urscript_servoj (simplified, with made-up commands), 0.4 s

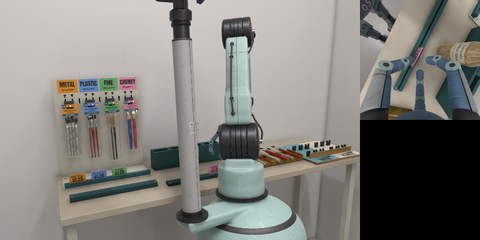R joints 41 14 129 34 51 -64, 291 -131 994, 8 43 -90, 100 -6 6, 30, tips 0 -23 146, 20 11 146, -20 11 147. Torso joints 302. Base. Camera -741 577 1410, 87 -44 -20, -46 -89 -1
servoj([0.7089, 0.2451, 2.2538, 0.5965, 0.8974, -1.1244])
rq_move(201)
set_thumb([0.000, -0.023, 0.146])
set_index([0.020, 0.011, 0.146])
set_middle([-0.020, 0.011, 0.147])
set_torso([0.302])
set_base([0.000, 0.000, 0.0000])

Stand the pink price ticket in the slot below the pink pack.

servoj([0.7038, 0.2628, 2.2559, 0.5955, 0.8688, -1.1265])
set_middle([-0.020, 0.012, 0.146])
